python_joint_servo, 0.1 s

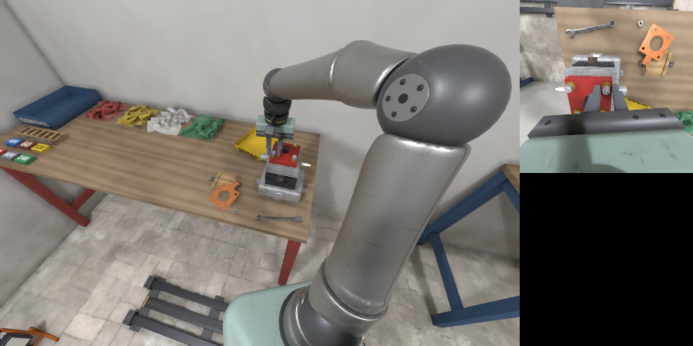R joints 40 18 49 105 -16 63 33, 499 5 222, 0 0 -100, 32 95 0, 21. Torso joints 471. Head -10 48. Camera 10 137 680, 65 -11 -75, -17 -99 0
arm.servo_j([0.695, 0.322, 0.853, 1.832, -0.272, 1.107, 0.578])
arm.gripper.move(0.021)
torso.move(0.471)
head.move(-0.171, 0.844)

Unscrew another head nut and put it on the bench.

arm.servo_j([0.613, 0.293, 0.739, 1.834, -0.215, 1.093, 1.007])
head.move(-0.173, 0.844)
